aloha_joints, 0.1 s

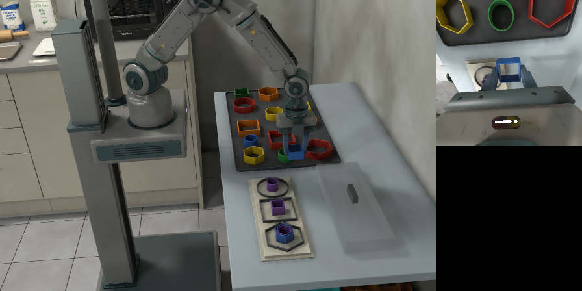R joints 34 37 12 108 -13 37 76, 506 -205 101, 0 0 -100, 100 0 0, 45. Torso joints 551. Base. Camera 255 -1524 949, 1 85 -52, 100 -5 -6
[0.595, 0.643, 0.213, 1.881, -0.219, 0.643, 1.322, 0.41, 0.551, 0.000, 0.000, 0.000]

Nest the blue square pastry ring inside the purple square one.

[0.703, 0.649, 0.205, 1.868, -0.214, 0.649, 1.204, 0.39, 0.551, 0.000, 0.000, 0.000]
